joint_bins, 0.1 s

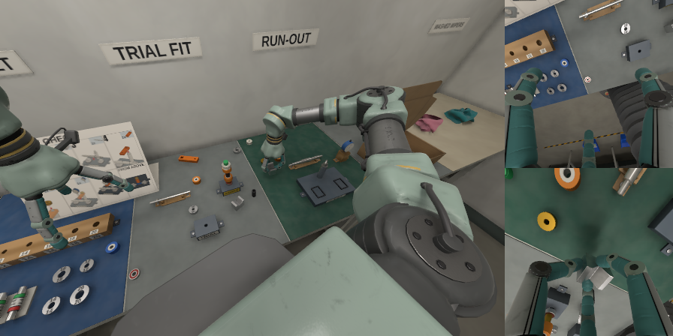R joints 95 61 -115 97 -114 80 24, 476 -397 70, 1 1 -100, -98 20 -1, 24, tips 0 -18 143, 19 9 145, -20 9 145. L joints 107 36 -90 108 -114 117 -56, 456 151 292, 0 0 -100, 0 -100 0, 142, tips 0 82 147, 71 -41 147, -71 -41 147. Torso joints 363. Base. Camera 94 -45 617, 56 -38 -73, -55 -83 0

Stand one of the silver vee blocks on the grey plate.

133 146 127 145 122 132 126 17 128 128 128 128 128 128 128 128 128 128 128 128 128 128 128 128 255 128 128 128 128 128 128 128 128 128 128 128 128 128
